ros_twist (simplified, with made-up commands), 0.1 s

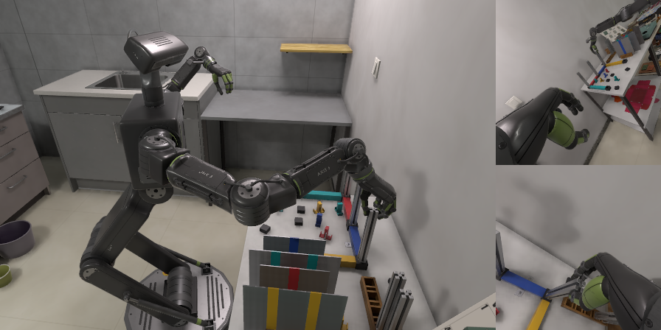R 643 -361 216, -2 0 -100, 94 -33 -2, 19, tips 15 28 125, 24 61 126, 6 62 125, -10 43 56, -22 42 51. L 285 477 336, 22 -27 -94, -60 72 -35, 36, tips 15 -21 124, 24 -73 125, 6 -73 126, -10 -41 66, -22 -39 60. Base. Camera 182 -1022 793, 12 86 -50, 99 -14 0

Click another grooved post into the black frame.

right_twist: {linear: {x: 0.001, y: -0.004, z: 0.052}, angular: {x: 0.00, y: 0.00, z: 0.00}}
right_gripper: {position: 0.024}
right_thumb: {thumb_x: -0.001, thumb_y: -0.025, thumb_z: 0.002}
right_index: {index_x: -0.001, index_y: 0.025, index_z: 0.001}
right_middle: {middle_x: 0.001, middle_y: 0.024, middle_z: 0.002}
right_ring: {ring_x: 0.000, ring_y: 0.000, ring_z: 0.000}
right_little: {little_x: 0.000, little_y: 0.000, little_z: 0.000}
left_twist: {linear: {x: 0.000, y: 0.000, z: 0.000}, angular: {x: 0.00, y: 0.00, z: 0.00}}
left_gripper: {position: 0.036}
left_thumb: {thumb_x: 0.000, thumb_y: 0.000, thumb_z: 0.000}
left_index: {index_x: 0.000, index_y: 0.000, index_z: 0.000}
left_middle: {middle_x: 0.000, middle_y: 0.000, middle_z: 0.000}
left_ring: {ring_x: 0.000, ring_y: 0.000, ring_z: 0.000}
left_little: {little_x: 0.000, little_y: 0.000, little_z: 0.000}
cmd_vel: {linear: {x: 0.000, y: 0.000}, angular: {z: 0.00}}
